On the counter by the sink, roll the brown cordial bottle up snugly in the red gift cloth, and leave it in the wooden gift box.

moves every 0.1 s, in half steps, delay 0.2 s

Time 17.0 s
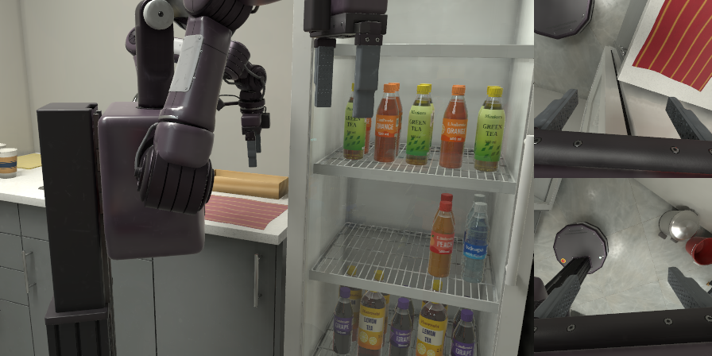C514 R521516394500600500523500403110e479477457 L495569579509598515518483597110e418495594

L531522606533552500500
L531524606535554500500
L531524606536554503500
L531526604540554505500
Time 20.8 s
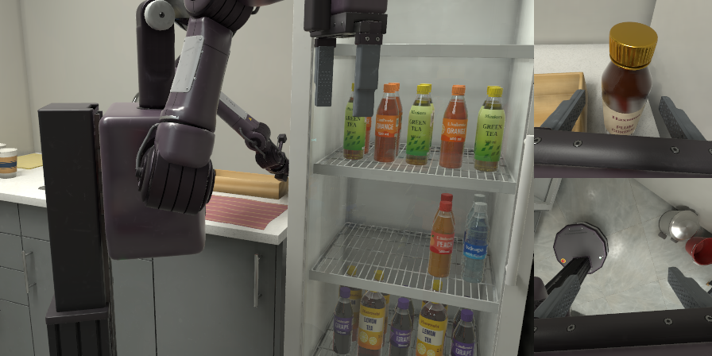C514 R521516394500600500523500403110e479478457 L530603669548547574584500446092e442514612

L500498500502502498491
hold
L496498497500500500491
hold
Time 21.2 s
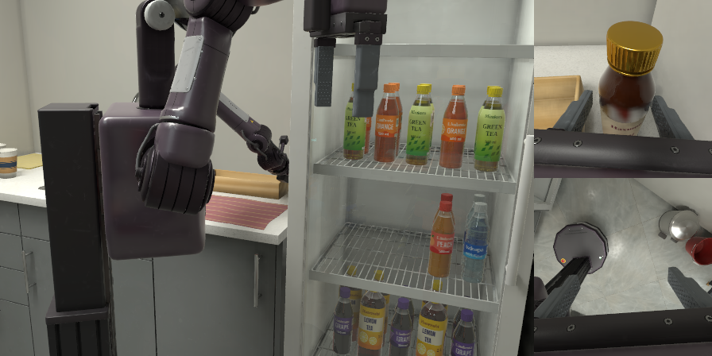C514 R521516394500600500523500403110e479478457 L531604670548546574584500445074e442515612

L498498498500500500491
hold
L498496498500500500491
hold
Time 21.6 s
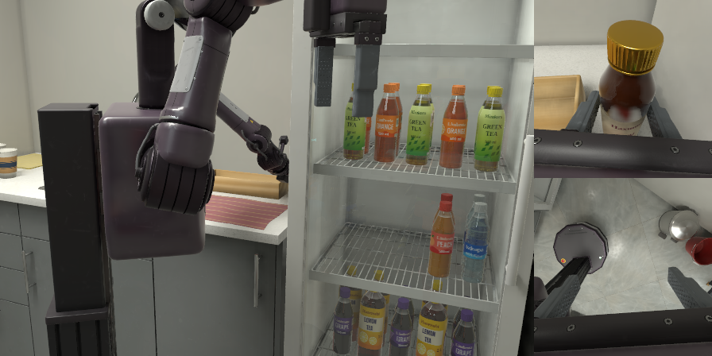C514 R521516394500600500523500403110e479478457 L531604670548547574584500445056e442515612

L498496498500500500491
hold
L498494498
L498478498495500503500e499486494
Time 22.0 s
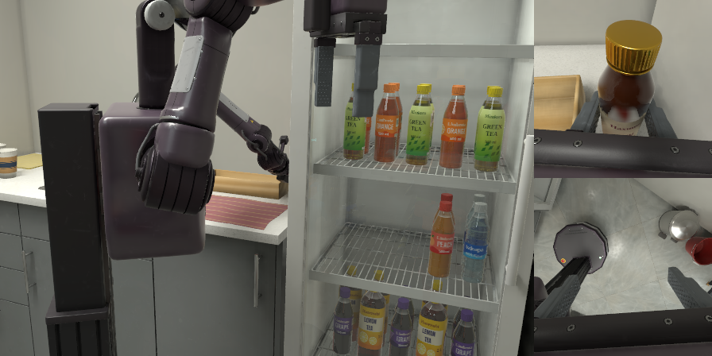C514 R521516394500600500523500403110e479478457 L531604670548547574584500445049e442515612

L497456495489498506500e490472488
L496430491480498510500e481462480
L490420486473498515500
L483434483471496515500
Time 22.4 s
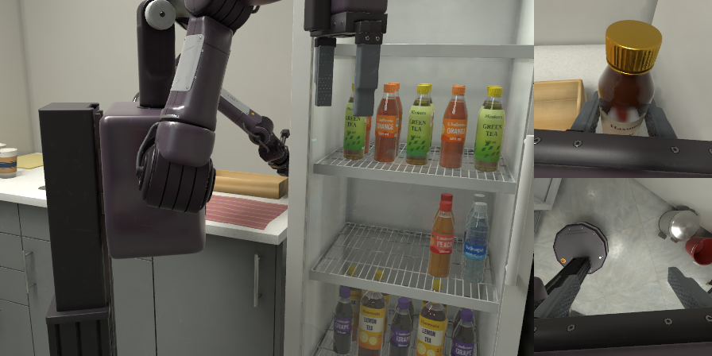C514 R521516394500600500523500403110e479477457 L531596670545556569584499446049e440509609

L478464475471496515500
L471494468470496517500
L466512463470496517500
L463520458470498517500
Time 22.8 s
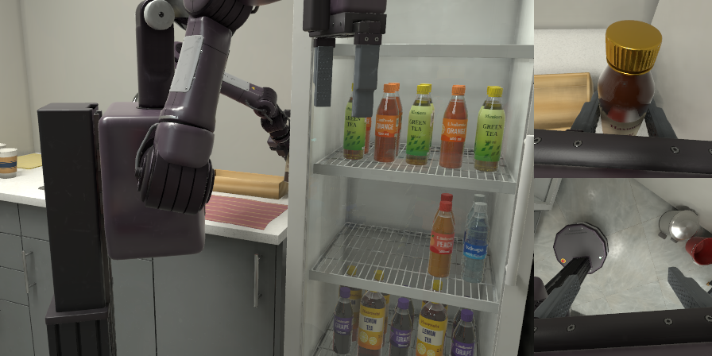C514 R521516394500600500523500403110e479477457 L526588665535576555586497449049e437504606

L461520458468498516500
L461520458468496516500
L462522456470498517500
L462522456470498517500
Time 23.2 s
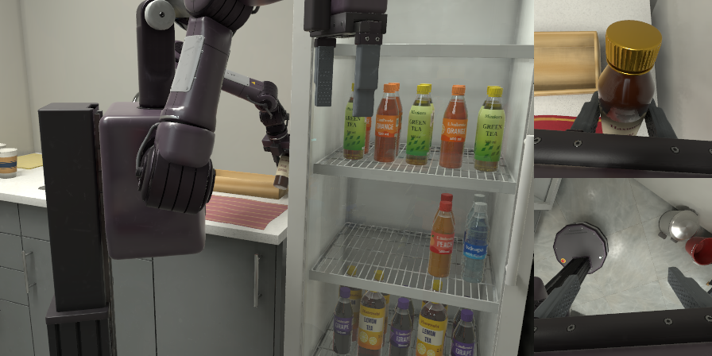C514 R521516394500600500523500403110e479477457 L518594656523591535588496452049e436504605

L461520458468496516500
L461520458468496516500
L462520456470498517500
L462518456470498517500
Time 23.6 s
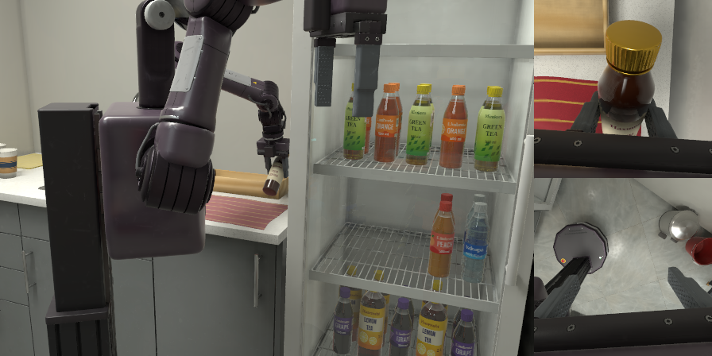C514 R521516394500600500523500403110e479477457 L510599647511599513589496455049e438504606

L462516456470498517500
L461516458468498516500
L461516458468498516500
L461516458470496517500
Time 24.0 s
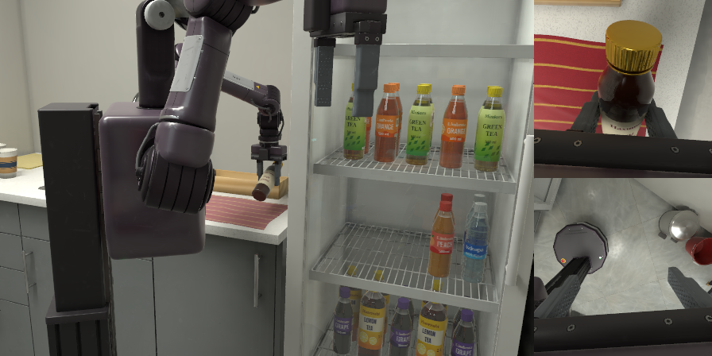C514 R521516394500600500523500403110e479477457 L502604638498599490590497457049e442506607

L461514458470496517500
L463512458470498517500
L467510461473498515500
L477506471482498511500
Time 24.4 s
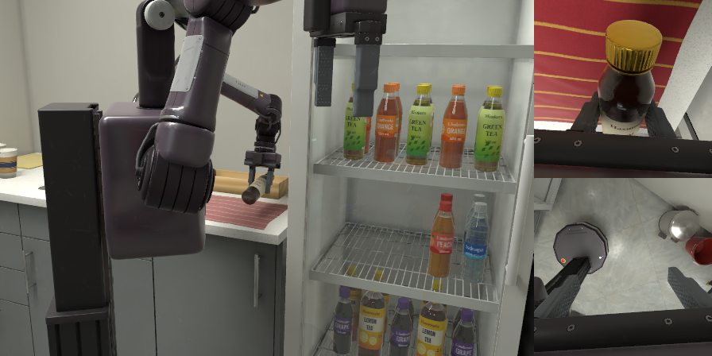C514 R521516394500600500523500403110e479477457 L494608629486593467591499459049e448508608

L485502483489498506500
L491498492
L495496495
hold
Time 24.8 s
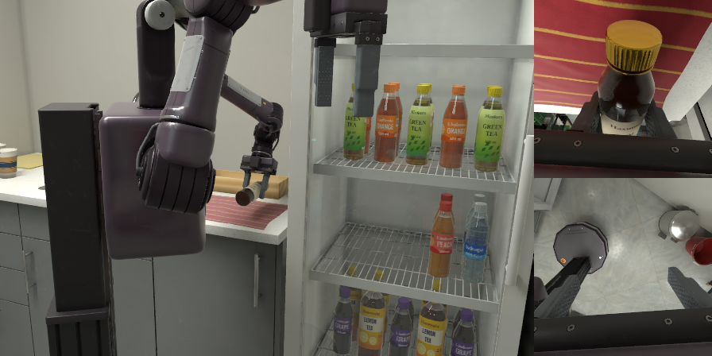C514 R521516394500600500523500403110e479477457 L491610625482588457592500461049e451509608

hold
L494512497
L493530495498502502500
L493536495
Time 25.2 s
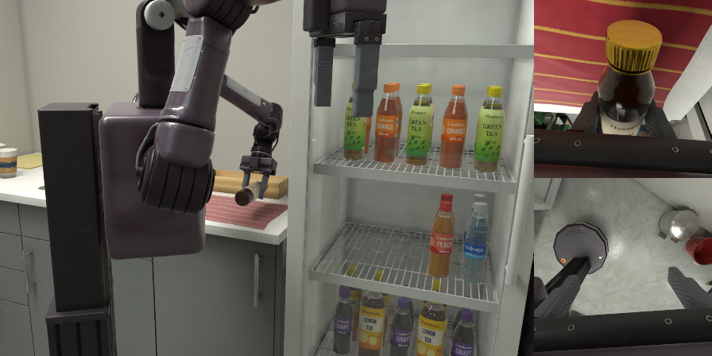C514 R521516394500600500523500403110e479477457 L490611625482589457592500461049e450510608

L495534495500500500500
L497528495
L497522495500500498525
L498512498
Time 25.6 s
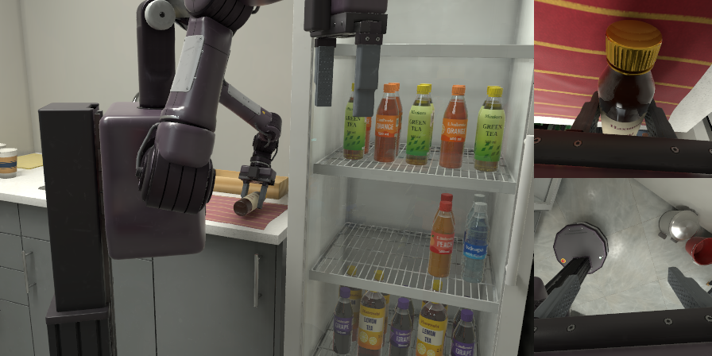C514 R521516394500600500523500403110e479477457 L490620624481588456592500460049e452514611

L498502498
hold
hold
hold
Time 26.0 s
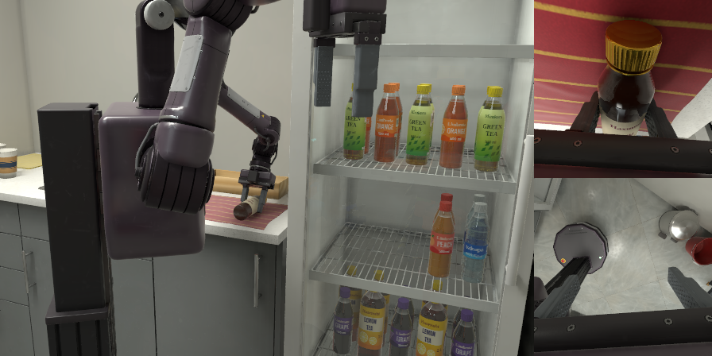C514 R521516394500600500523500403110e479477457 L490621624481588457592500460064e452516611

hold
hold
hold
L498480498504500501500
L500458498506500499491
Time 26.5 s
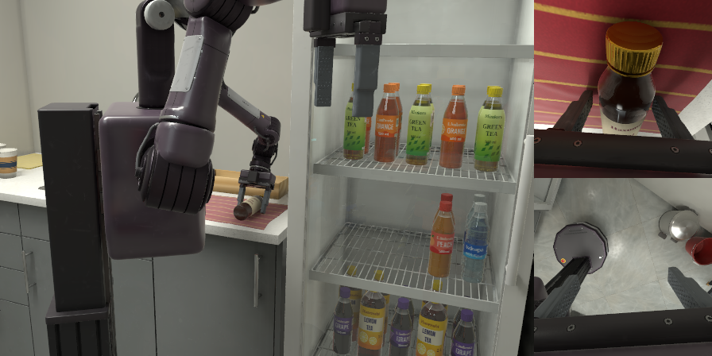C514 R521516394500600500523500403110e479477457 L490622624481588457592500460074e451516611

L502434498509500496500
L507426497514500492500
L522448492522500490500
L537480487529500489491
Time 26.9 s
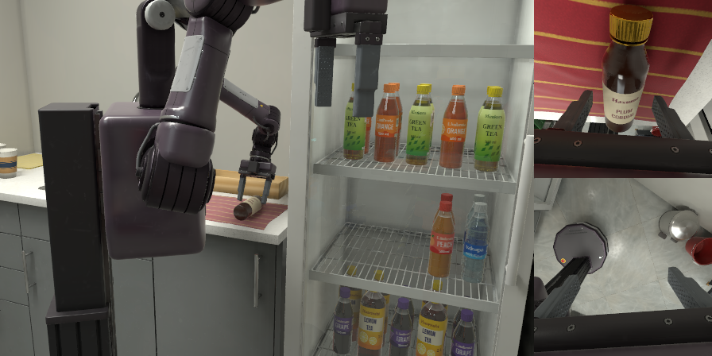C514 R521516394500600500523500403110e479477457 L491609625485592463592499460070e445508608

L543500486529500489491
L544510484529500487491
L542516484529500487491
L534514484527500489491
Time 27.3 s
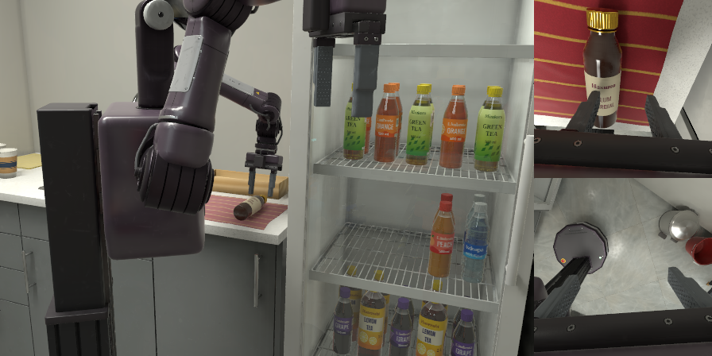C514 R521516394500600500523500403110e479477457 L500608622493598484592500460052e439507608

L525508486520500490491
L514504490512500492491
L507500495505500497491
L500498498500500500491
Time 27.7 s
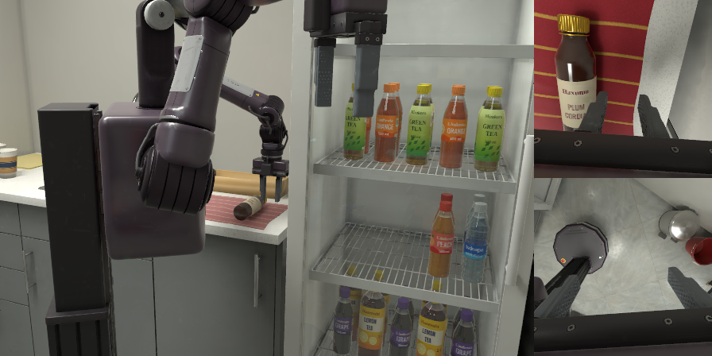C514 R521516394500600500523500403110e479477457 L506611620500600499592500460034e439508608

L498498500500500500492
hold
L498502498
L496520497
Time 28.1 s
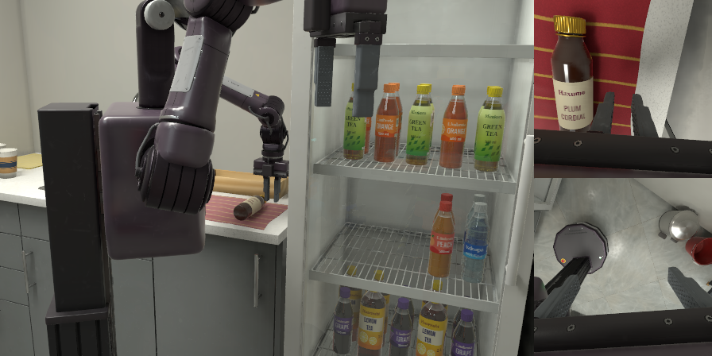C514 R521516394500600500523500403110e479477457 L506611620500600500592500460021e439508608

L496540497
L496546499
L498540500
L498530498
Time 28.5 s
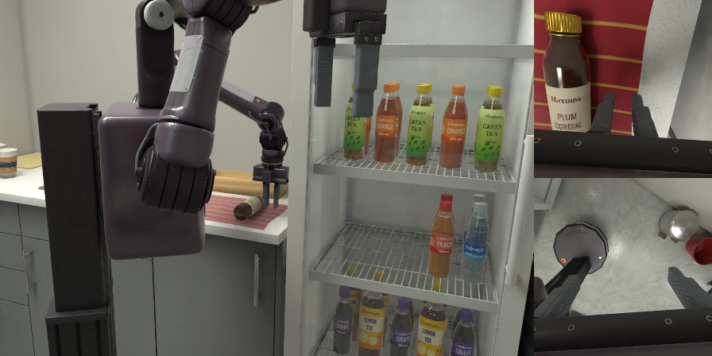C514 R521516394500600500523500403110e479477457 L506618620500600500592500460021e441511610

L499520496500500498491
L496510497
L492504499
L490504500
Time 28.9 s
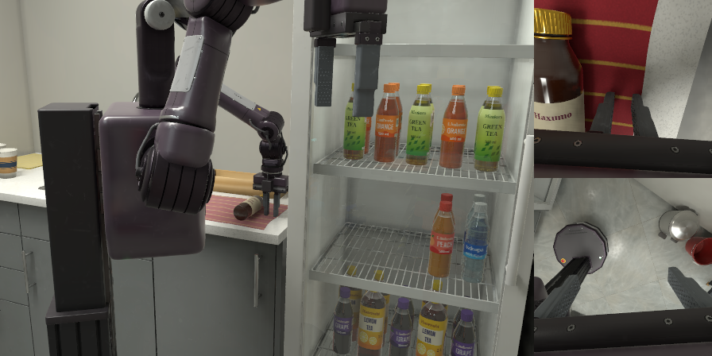C514 R521516394500600500523500403110e479477457 L506623620501600500592499460021e442513611

L489504502
L491504502500500500495
L489504502
L490504500500500502497
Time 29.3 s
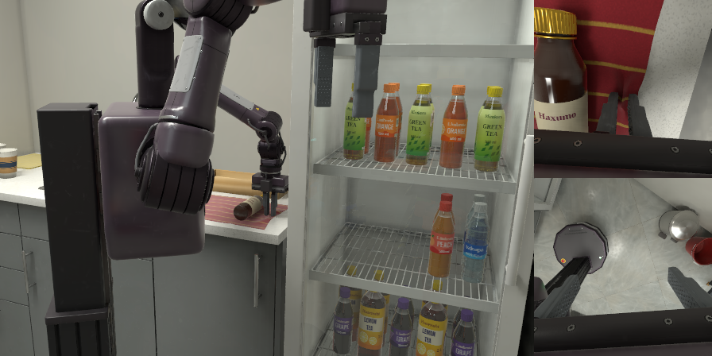C514 R521516394500600500523500403110e479477457 L505623620501600500592499460004e441513611

L489504502
L492504500
hold
hold
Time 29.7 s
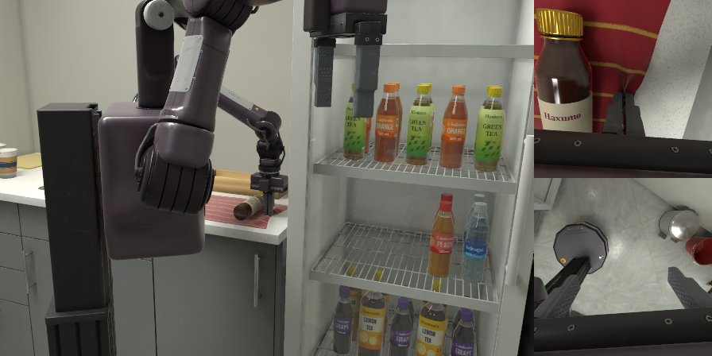C514 R521516394500600500523500403110e479477457 L504623621500600500592500460002e441513611

hold
L489488502
L483470505
L478452506
L470446509
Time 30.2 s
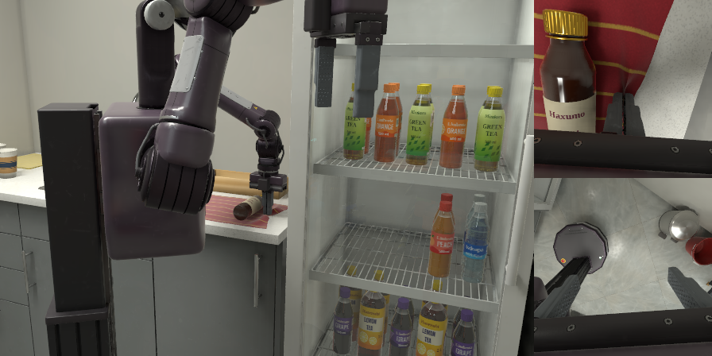C514 R521516394500600500523500403110e479478457 L503620622500600500592500460002e438512611

L461450513
L454460516e461476482
L450470519e461478480
L447478522e463482481
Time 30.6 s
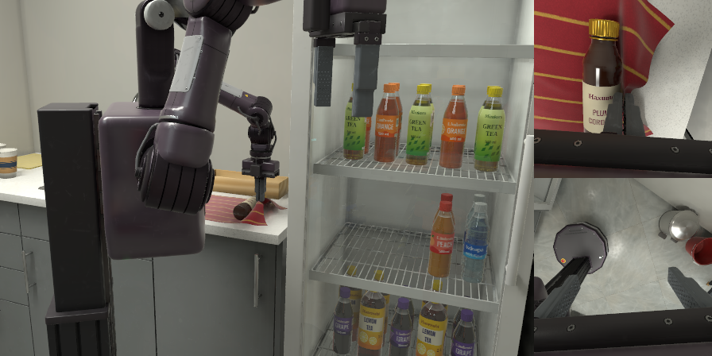C514 R520516394500600500523500403110e479477457 L495610625500600500592500460002e429507607

L445488522e465486483
L445494520
L448498519
L450500519
